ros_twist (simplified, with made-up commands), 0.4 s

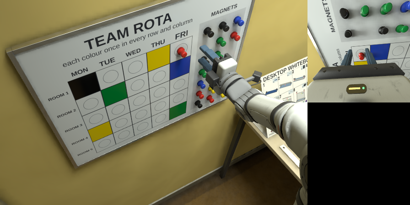R 634 30 1313, 94 33 0, -1 0 -100, 40. Camera 19 246 1880, 63 -5 -78, -13 -99 -4

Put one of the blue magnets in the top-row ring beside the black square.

twist: {linear: {x: 0.072, y: -0.204, z: 0.043}, angular: {x: 0.00, y: 0.00, z: 0.00}}
gripper: {position: 0.035}
